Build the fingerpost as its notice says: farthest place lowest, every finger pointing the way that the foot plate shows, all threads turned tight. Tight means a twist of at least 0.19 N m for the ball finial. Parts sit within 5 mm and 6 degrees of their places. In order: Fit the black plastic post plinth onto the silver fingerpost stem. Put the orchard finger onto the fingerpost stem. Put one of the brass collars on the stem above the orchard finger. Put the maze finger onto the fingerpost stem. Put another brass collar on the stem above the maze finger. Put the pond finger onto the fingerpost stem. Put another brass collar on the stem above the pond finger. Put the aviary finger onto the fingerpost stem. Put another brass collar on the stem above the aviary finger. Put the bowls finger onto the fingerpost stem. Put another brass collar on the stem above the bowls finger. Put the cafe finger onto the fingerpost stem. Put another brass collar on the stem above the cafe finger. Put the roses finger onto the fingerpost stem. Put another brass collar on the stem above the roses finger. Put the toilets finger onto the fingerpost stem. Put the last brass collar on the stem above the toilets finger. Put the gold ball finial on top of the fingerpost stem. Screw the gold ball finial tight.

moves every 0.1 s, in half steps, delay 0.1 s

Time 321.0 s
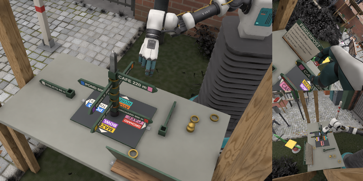C547 R528699464496599490488490401042t516519624i523576625m506575625r490540566l479539560e564698551

R608530480511476479500
R606544490510474480500
R603554495512474481500
R598560504511474483500
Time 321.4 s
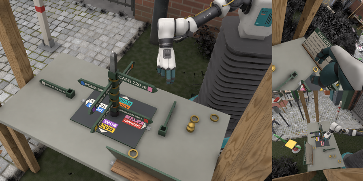C547 R550708461511599498504497400042t515519624i524576625m506575625r490540566l479539560e568704548

R596562510508474484500
R594566518506476483500
R591568523506480483500
R587572528506482483500
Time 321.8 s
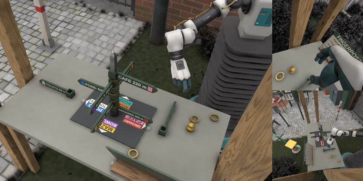C547 R567720464520598505519501402042t515519624i524576625m506575625r490540566l479539560e569709551

R584574529506484483500
R581578527504488482500
R577582525504492482500
R573586523504496484500
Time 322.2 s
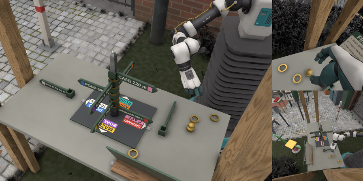C547 R586738470532594512530502405042t515519624i524576625m506575625r490540566l479539560e572719561

R572590522504498484500
R567590518504500484500
R565594517503502486500
R563596513503504486500
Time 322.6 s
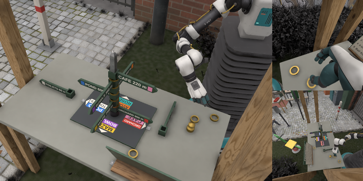C547 R600757473543589514530501405042t515519624i524576625m506575625r490540566l479539560e581730567

R561598512504506487500
R555590507504506487500
R548582506504508488500
R536562504500506491500
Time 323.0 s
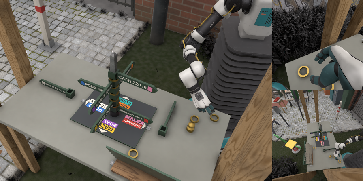C547 R611776475552584515526501403042t515519624i524576625m506575625r490540566l479539560e594741569

R527546504500504496500
R515522501499502497500
hold
hold
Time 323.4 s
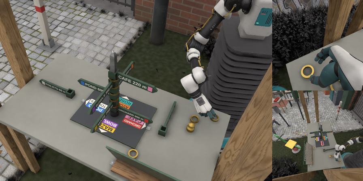C547 R615782475555583514524500403042t515519624i524576625m506575625r490540566l479539560e598743570

hold
hold
hold
R499496497
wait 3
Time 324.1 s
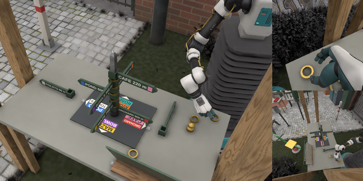C547 R615782475555583514524500403042t515519624i524576625m506575625r490540566l479539560e598743570

Rt500499500i500500501
Rt500494501i499507502m499493497
Rt500484501i496517502m499476482
Rt500476500i495525499m499472466
Rt500476498i494522497m500479459
Rt500484497i495513496m501492472
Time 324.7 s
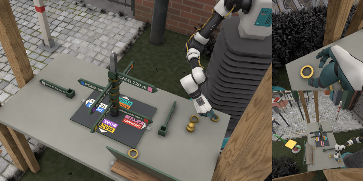C547 R614782475555583514524500403059t515499626i519597626m505548599r490540566l479539560e598743570

Rm501497484
hold
Rm500499496
Rt500504501i500498500
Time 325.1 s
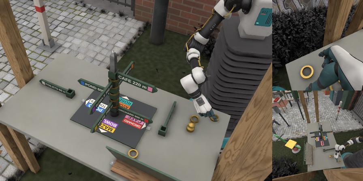C547 R614782475555583514524500403070t515488623i515602625m506543576r490540566l479539560e598743570

Rt500516501i500488500
R503498499t500516499
Rt500513496
Rt500507494i500493489
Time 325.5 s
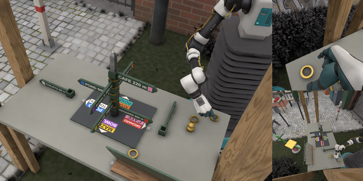C547 R615782475555583514524500403048t515503623i515590625m506543575r490540566l479539560e598743570

R504498502t500504494i500495492
Rt500503494i500497492
Rt500504497i500499501m500500499
Rt499501498i499500500
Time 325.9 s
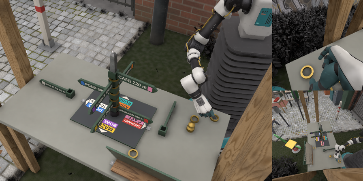C547 R615782475555583514524500403040t515509617i515584617m506543575r490540566l479539560e598743570

R508508502i500499498
R516522504t500499499i500500497
R526536506m500500501
R531544509
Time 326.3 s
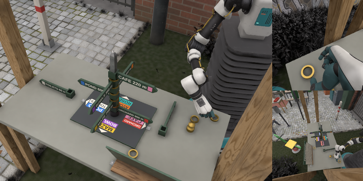C547 R616785475555583514524500403038t515510615i515583615m506543574r490540566l479539560e600744570

R533546510
R531544509501502503500
R526534506
R520526505
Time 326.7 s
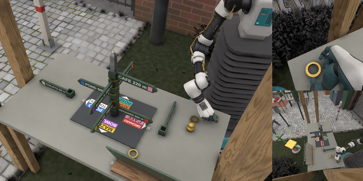C547 R623795477554583514524500403038t515510614i515583615m506543575r490540566l479539560e609748571

R512514504
R505504503
hold
hold
